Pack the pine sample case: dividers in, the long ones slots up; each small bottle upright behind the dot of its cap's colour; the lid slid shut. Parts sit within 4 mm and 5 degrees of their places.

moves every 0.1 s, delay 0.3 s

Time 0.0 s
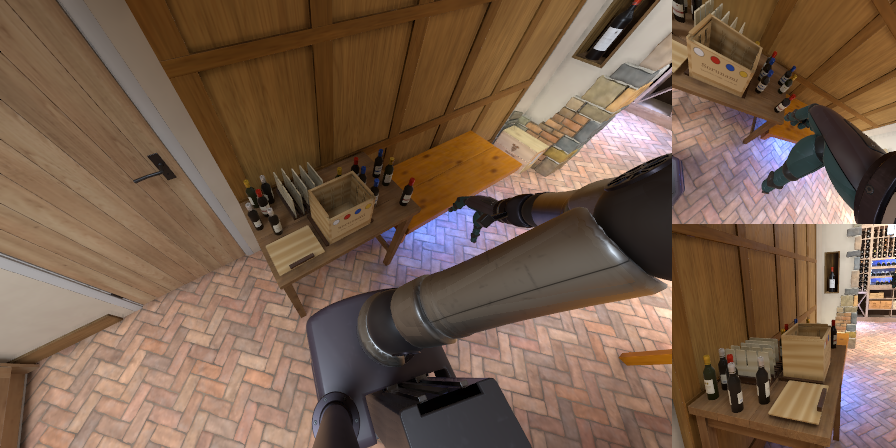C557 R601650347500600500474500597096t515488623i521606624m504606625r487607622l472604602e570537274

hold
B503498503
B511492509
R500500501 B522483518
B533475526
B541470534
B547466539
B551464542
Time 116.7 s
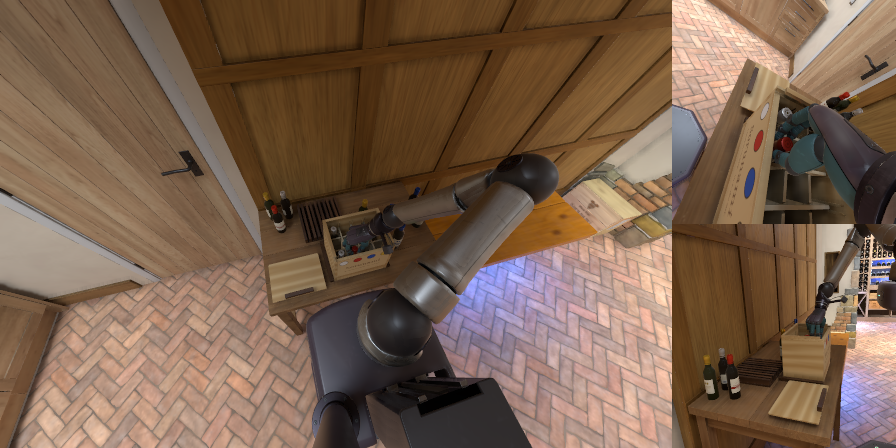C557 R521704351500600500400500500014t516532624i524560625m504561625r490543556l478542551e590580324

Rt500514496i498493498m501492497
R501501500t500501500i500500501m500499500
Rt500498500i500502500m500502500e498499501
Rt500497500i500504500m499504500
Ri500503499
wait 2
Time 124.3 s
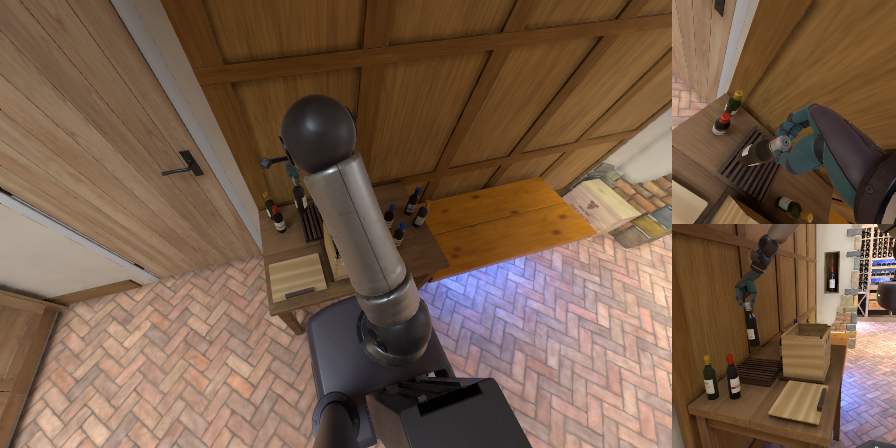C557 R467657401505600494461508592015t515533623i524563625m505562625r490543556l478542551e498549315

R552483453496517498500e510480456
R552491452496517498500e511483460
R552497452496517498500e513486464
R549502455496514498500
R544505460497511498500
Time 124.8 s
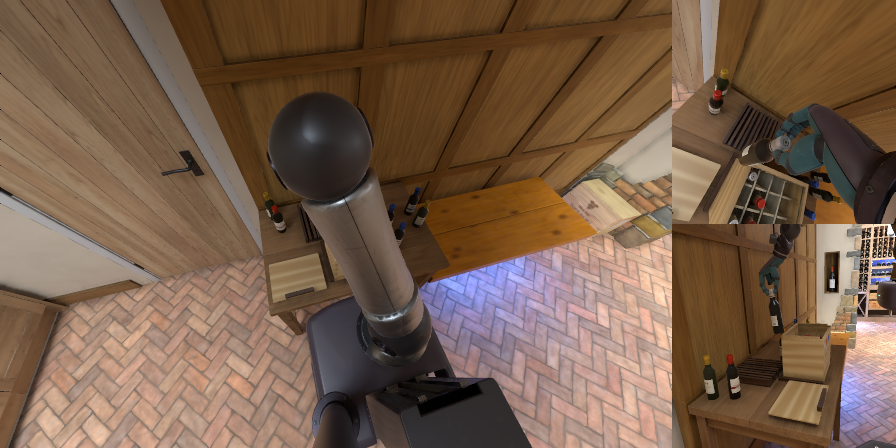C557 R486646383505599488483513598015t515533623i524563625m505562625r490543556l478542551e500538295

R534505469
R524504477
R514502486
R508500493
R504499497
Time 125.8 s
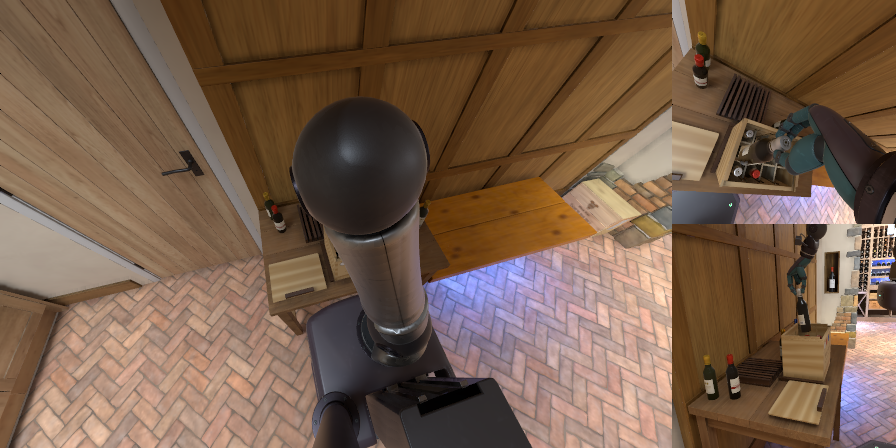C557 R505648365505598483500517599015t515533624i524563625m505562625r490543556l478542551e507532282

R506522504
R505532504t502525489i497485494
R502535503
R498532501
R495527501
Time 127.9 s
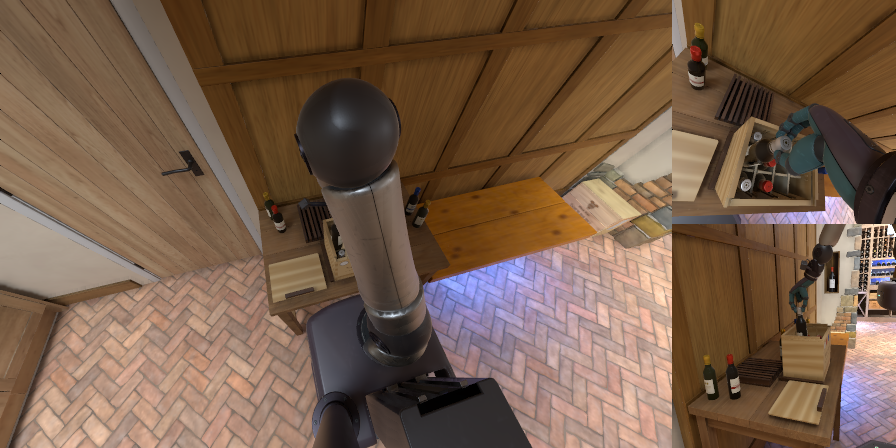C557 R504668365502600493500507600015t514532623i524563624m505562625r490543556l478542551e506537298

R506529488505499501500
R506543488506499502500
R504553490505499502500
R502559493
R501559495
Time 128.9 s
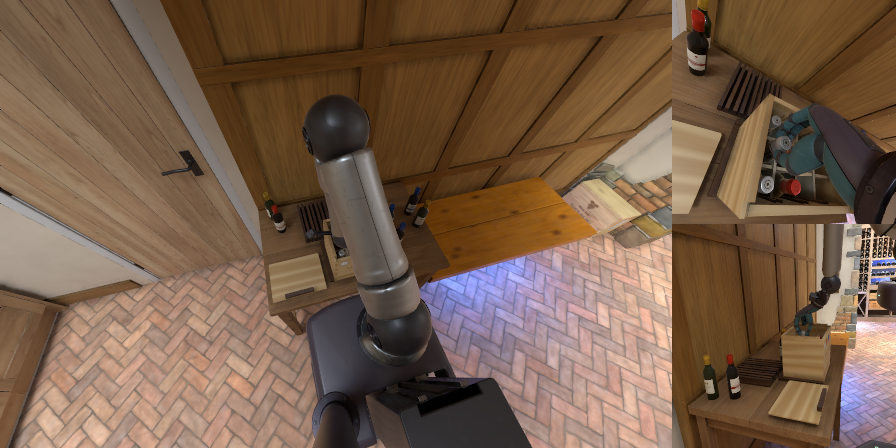C557 R505696361500600500499500600015t514532623i524563624m505562625r490543556l478542551e503555326

hold
hold
hold
R502501499t502520493i498489496m500491496
R502500498t501507498i499496499m500497499
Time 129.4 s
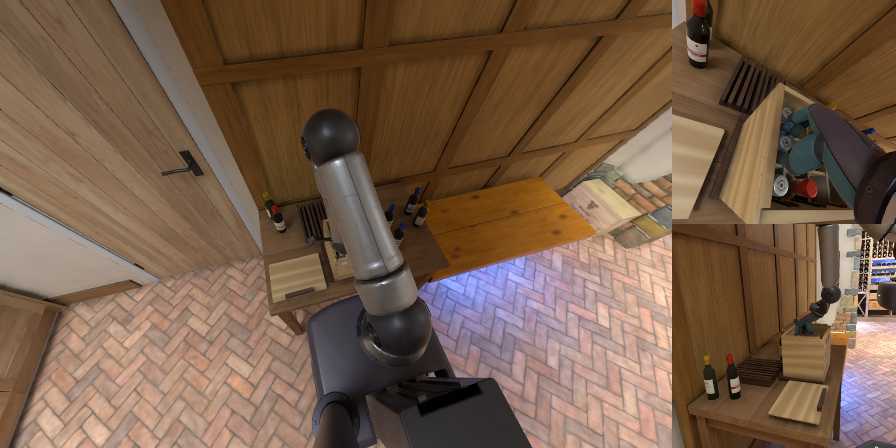C557 R505703361500600500499500600015t514532623i524563624m505562624r490543556l478542551e501564334

Rt500499500i500501500m500501500
Rt500498500i500502500m500503500
Ri500502500m500502500
hold
hold
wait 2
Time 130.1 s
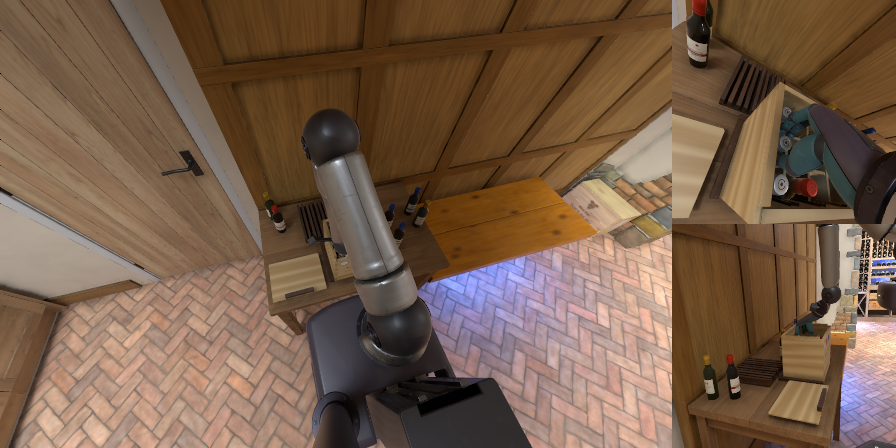C557 R505703360500600500499500600020t514530624i524565625m505564625r490543556l478542551e501564334

R503489499t500492500i500507500m500507500r500499502l500499501
R504477500t500484500i500513500m500513500r500497503
R507464501i500511501m501512501r500499505l501498505
R512458502500501500500t501492501r500499504l501499503
R527463510500503501500m501503500r500500507l501499506
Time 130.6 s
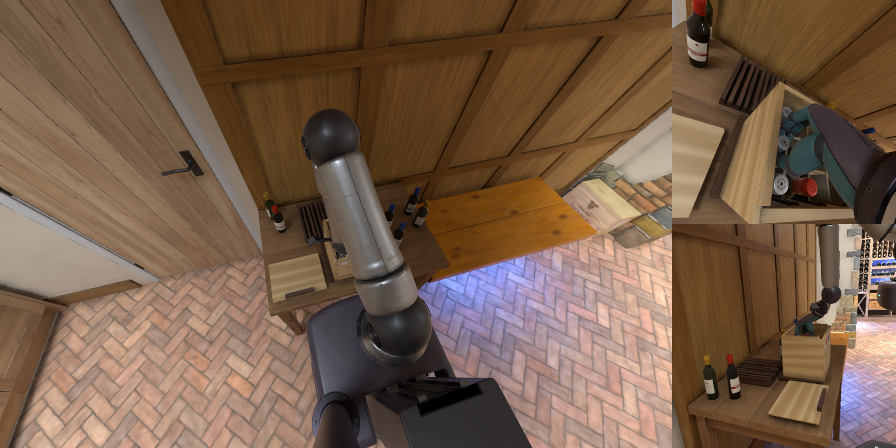C557 R506703360500600500499500600023t514528624i524567625m505566625r490542556l478542551e501564333

R544474519500507503500t501501501
R559483527500513505500t500501500m500501500l500499504
R566488531501518507500
R570491532501521508500
R571492532502523509500
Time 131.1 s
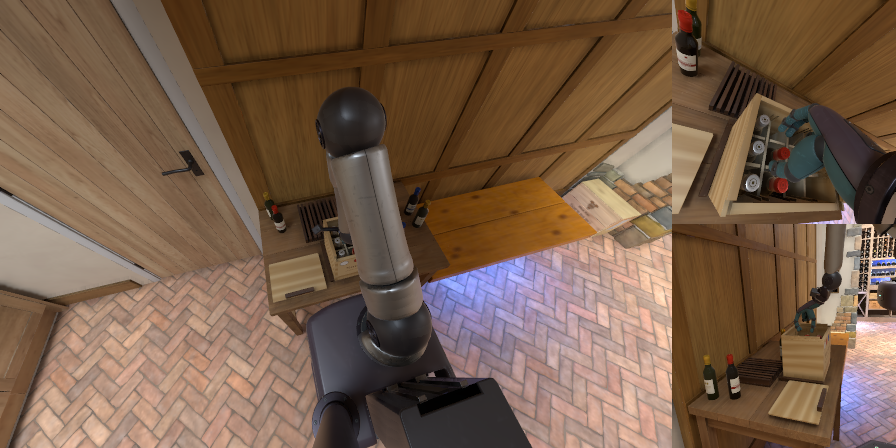C557 R512690363499600500501500600048t515515625i524578626m506578625r490540564l479540558e511551325

R571495532503523509500
R571497532503524509500
R570500531504524509500
R570501532504524508500
R570504531505524508500
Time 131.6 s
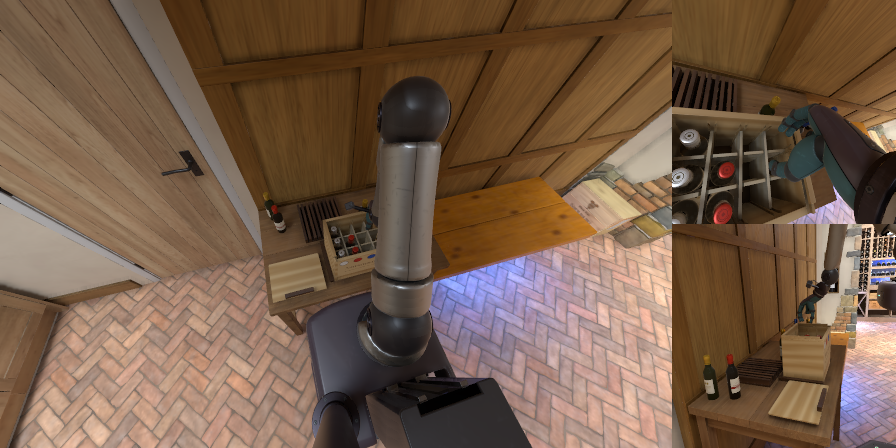C557 R538686376489599503528500596048t515515624i524578626m506579625r490540566l478539559e533550327

R569506531505524508500
R569509530506524507500
R569510530506524507500
R568511531507524506500
R567512530507524506500
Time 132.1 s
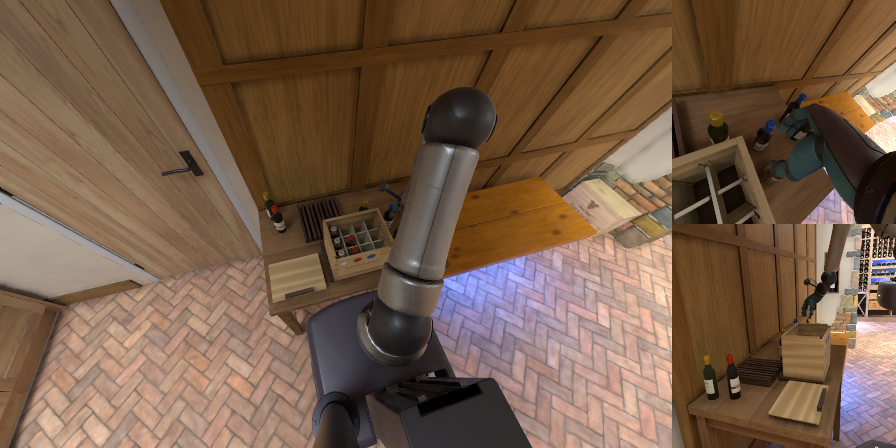C557 R565687389480597514557500582048t515515624i524578626m506579625r490540566l478539559e551555330

R566512530507522505500
R562513528507519504500
R551515523505514502500
R538517517504509501500
R522513510502505500500
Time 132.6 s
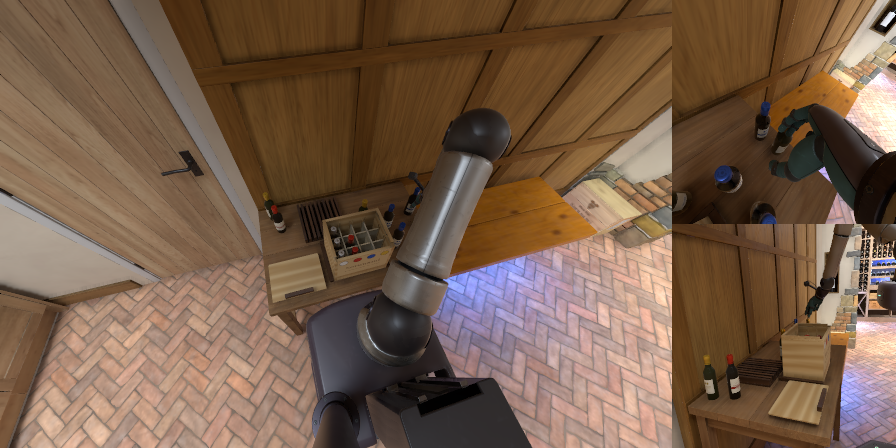C557 R591692402478593529580501559048t515515624i524578626m506579625r490540566l478539559e564565334

R510508504
hold
R500500499
hold
hold
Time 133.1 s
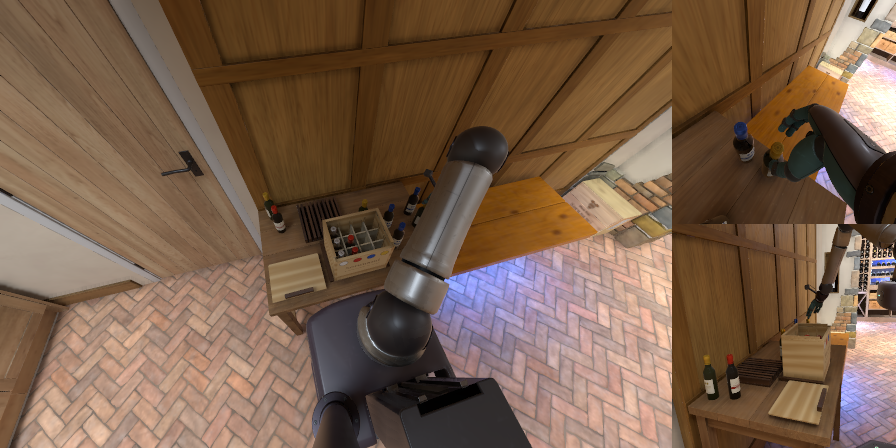C557 R606697409480591536588500548048t515515624i524578626m506579625r490540566l478539559e570575337

hold
hold
R498499498
hold
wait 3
R498510501t500512500i500487500m500488500
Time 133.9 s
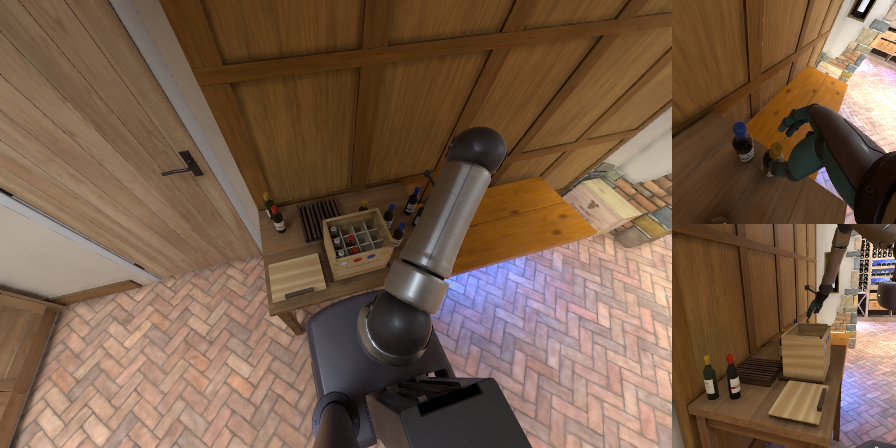C557 R606698409480591536588500548048t515515624i524578626m506579625r490540566l478539559e569575337

R497520502500499500500
R497526502t500512500i500486500m500488500
R498524501t500511500m500489500
R499515499t500509500i500498500m500495500
Rt500499499i499498499m500499499
Rt501509496i498492497m500494497r500500499l501500499
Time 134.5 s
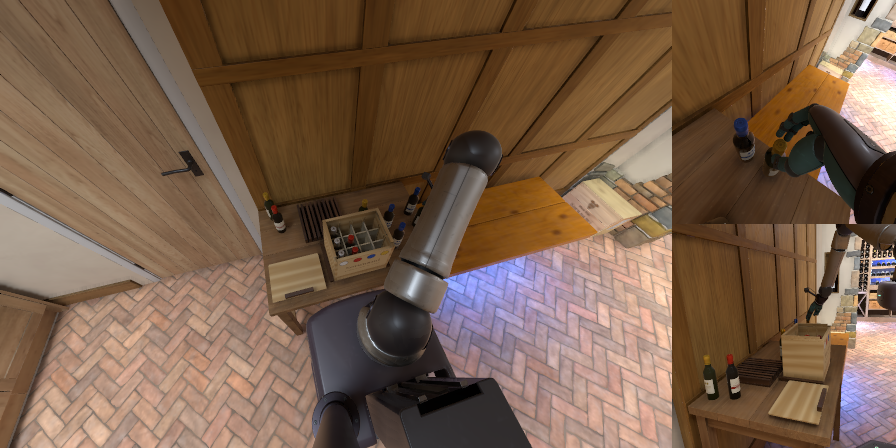C557 R605702410480591536587500549025t515526625i524566626m506567625r490540566l478539559e570579339

Rt502520492i498486496m499488495r500500497l501501497
R499501499t503530488i498484494m499485494
Rr500500497l501500497
Rr500500497l500500498
Rl500500498
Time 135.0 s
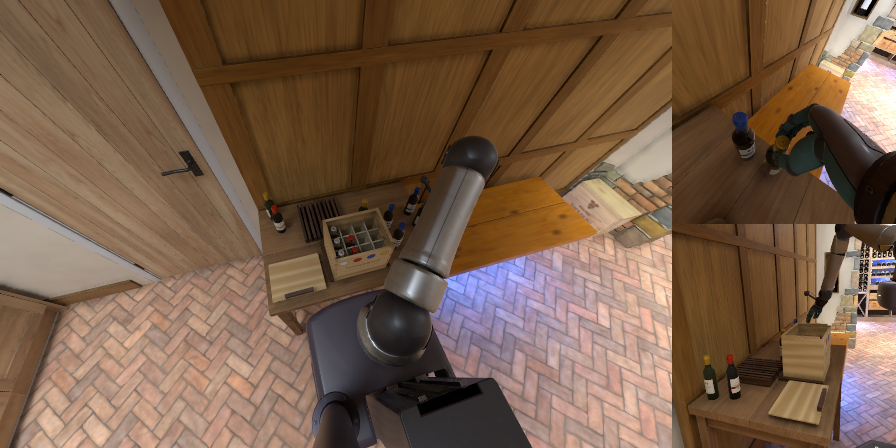C557 R605706410480591536587500549017t515530624i524561625m506563625r490540565l479539558e571582340

R499499498r500500497l500500498
R498491498
R496481497i497485495r500501497l500501498
R491464496500502500500
R485448493500505500500
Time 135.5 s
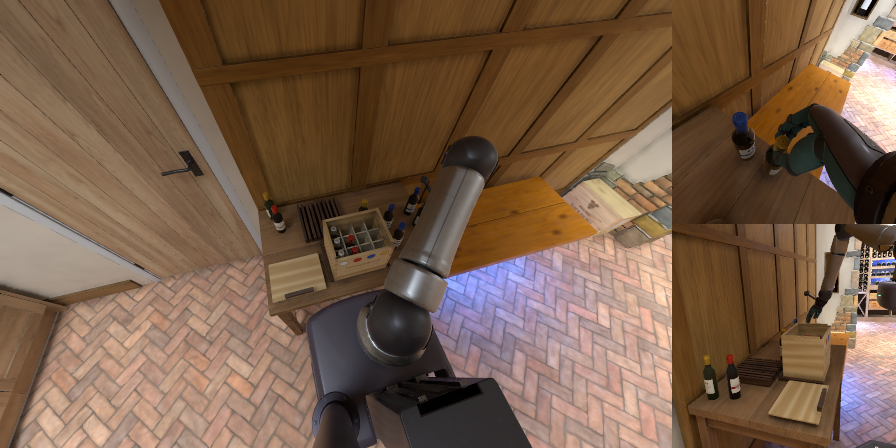C557 R606706410480591536587500549015t515531624i525560625m506562625r491540560l479540554e571583340

R477440490500511500500r499501498l500501499
R471436487500517500500
R468437486500521500500
R468439486500522500500
R469441487500523500500
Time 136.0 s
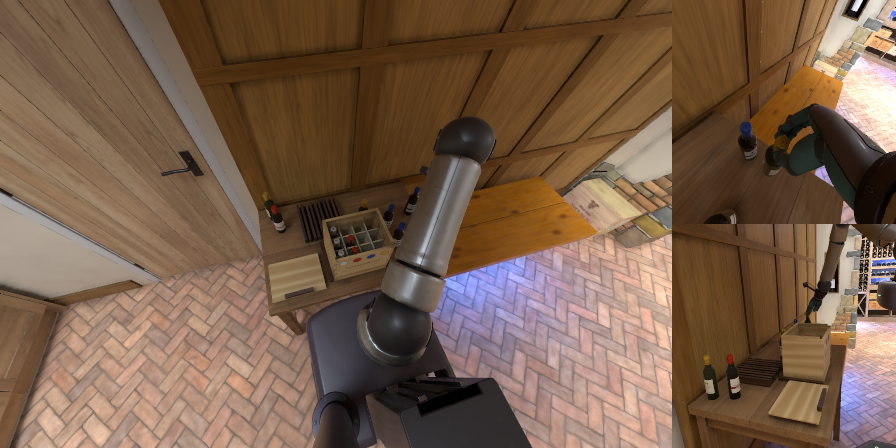C557 R600691408482591536590500543015t515531624i525560625m506562625r490542557l478541552e562571338

R469442488501523500500
R467441488501523500500
R462440486501524499500e382530475
R456442484501525499500
R449446481501526499500
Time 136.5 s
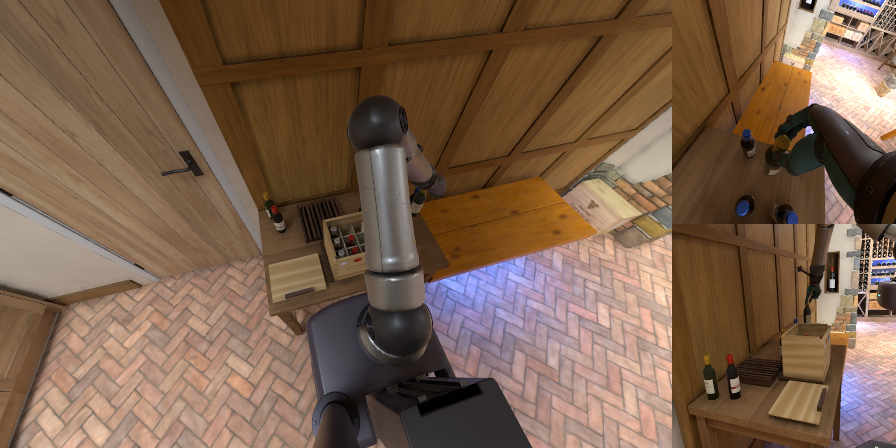C557 R589669403493592539599501515015t514531624i525560625m506562625r490542556l478541551e520561337

R444454479501526499500
R440464477500526499500
R437475475500526499500
R435487473500527499500
R436496473500525499500
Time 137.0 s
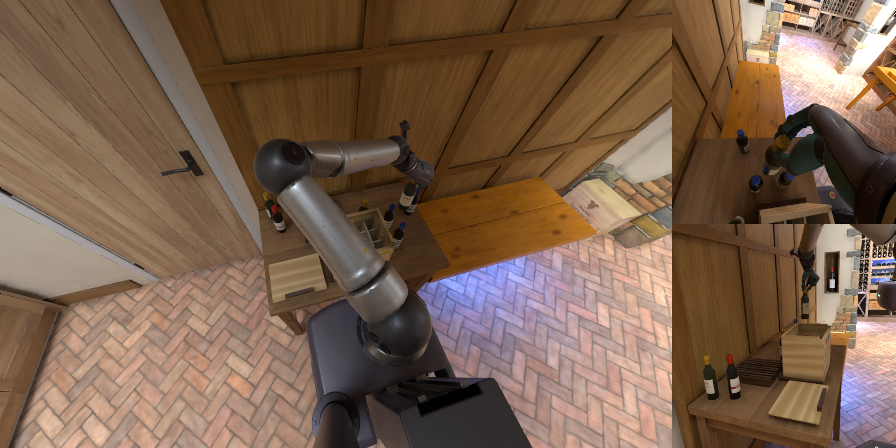C557 R572650396507592540598501481015t514531624i525560625m506562625r490542556l478541551e480573325

R441504475500521500500
R451508479499515500500
R464508484499509500500t505529488r500501499l500500499
R477506489
R488503493
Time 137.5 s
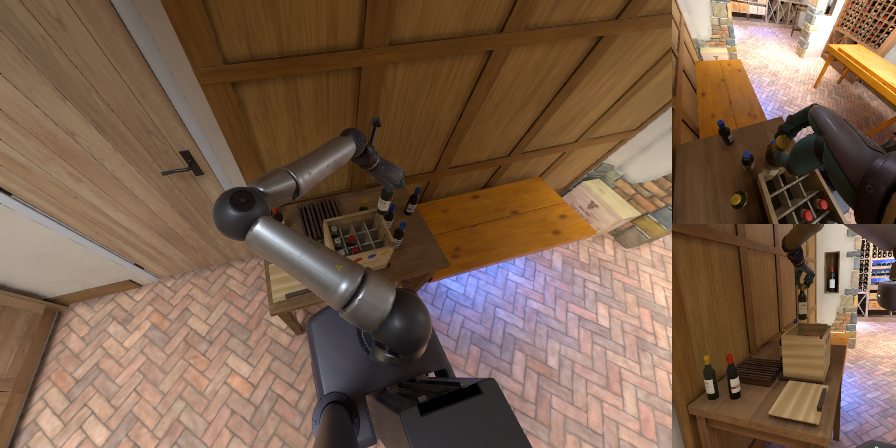C557 R548646387520591536587501451015t514531624i525560625m506562625r490542556l478541551e461587311

Ri496484493r500501500
hold
hold
hold
hold
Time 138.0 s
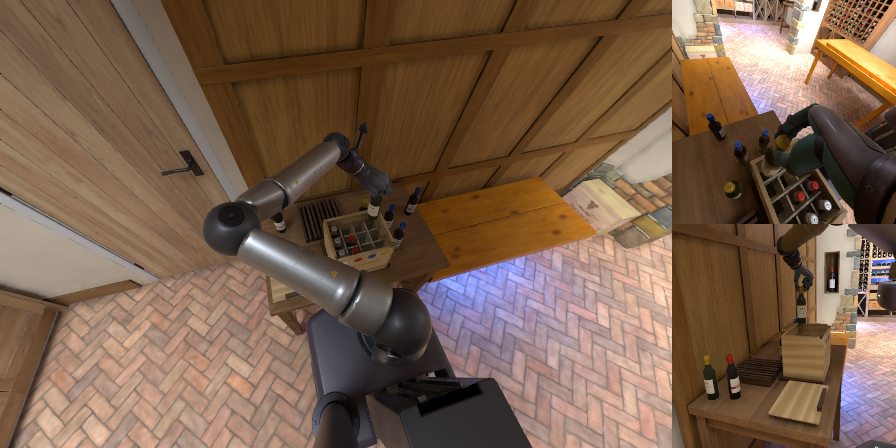C557 R540649383522592534584500446015t515531624i525560625m506562625r490543555l478541550e456591305

hold
R502499500
R503499500
hold
hold
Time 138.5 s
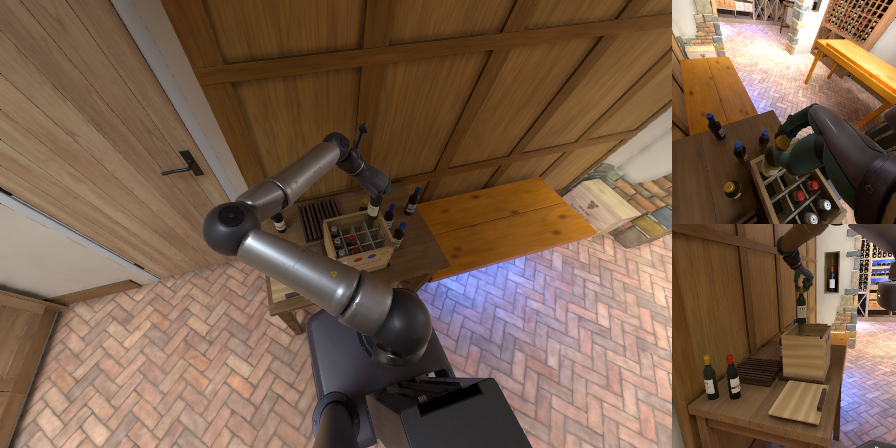C557 R540649383522592534584500446015t515531624i524560625m506562625r490543556l478541550e456591305

hold
R502509498
R502519498e497515503
R504532501e498520508
R505538504
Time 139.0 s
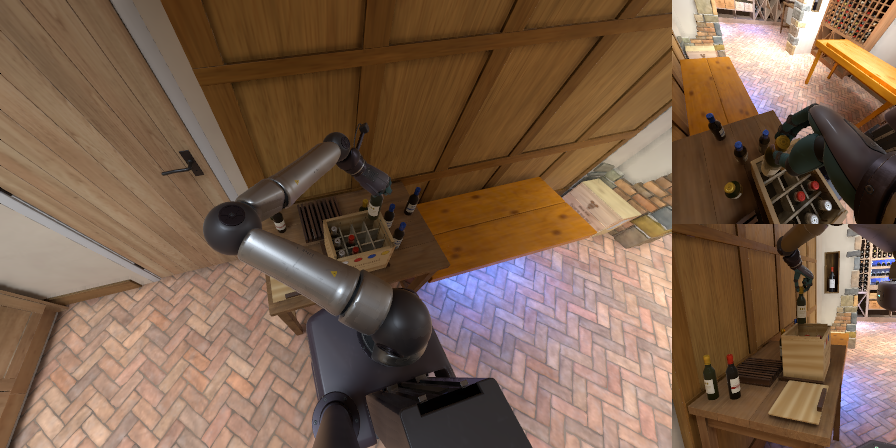C557 R540649383522592534584500446015t515531624i524560625m506562625r490543556l478541550e456591305

R505536505
R504530504
R503522502
R502517500
R502511499
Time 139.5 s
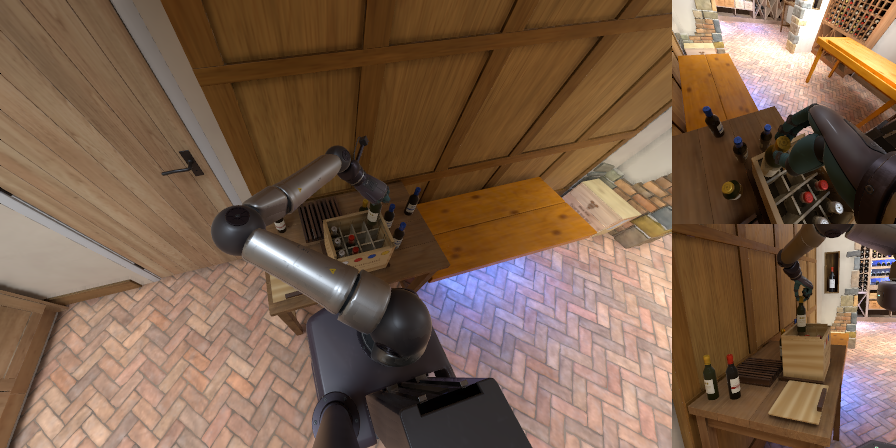C557 R541662385522592533584500446015t515531624i524559625m506562625r490543556l478541550e456598308

hold
hold
hold
hold
R501510499501500500500
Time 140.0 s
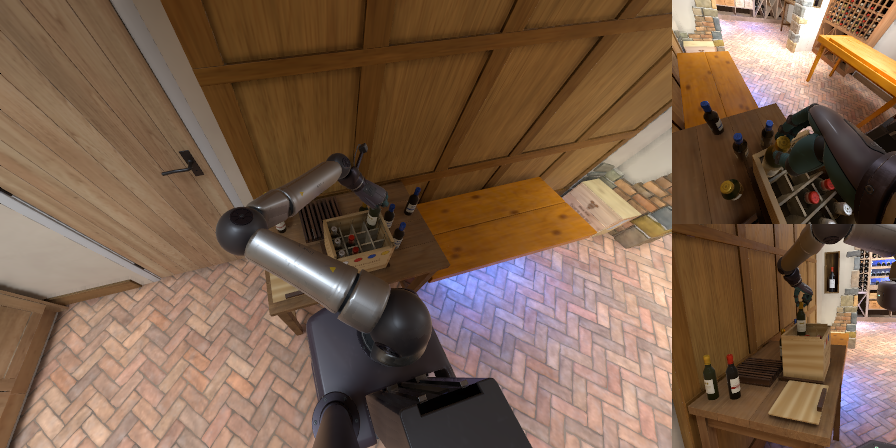C557 R541668385522592533584500446015t515531624i524559625m506562625r490543556l478541550e456601310

R500523499
R500540498
R500551498501500500500
R500558498
R500560498e501537507
R500557497e502536505
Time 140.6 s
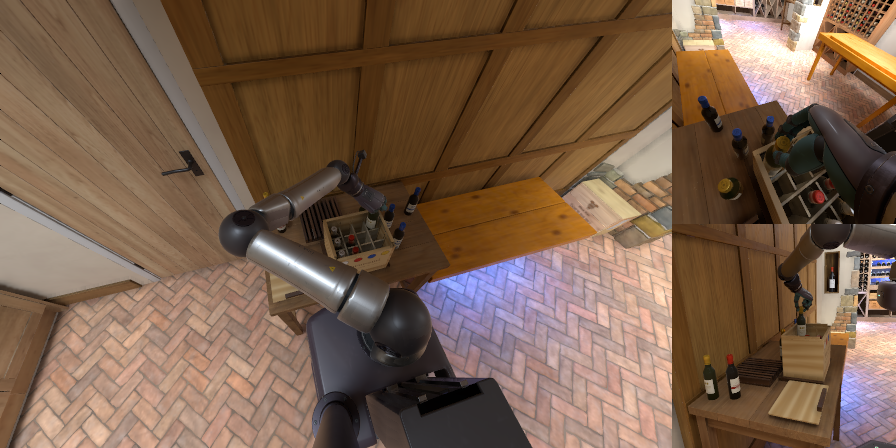C557 R541676385522591534584500446015t515531624i524559625m506562625r490543556l478541550e456604311

R501551497e503532505
R501539498e504526505
R501528498
R501516499
hold
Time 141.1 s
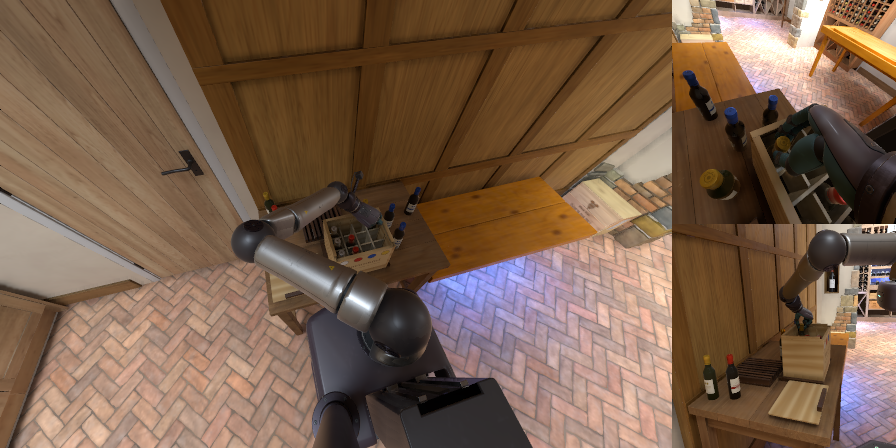C557 R541698384522591534584500446015t515531624i524559625m506562625r490543556l478541550e456617313

hold
R500502499500500501500
hold
hold
Rt502515495i498493497m500493497
R500502500t500501500i500500501m500499500
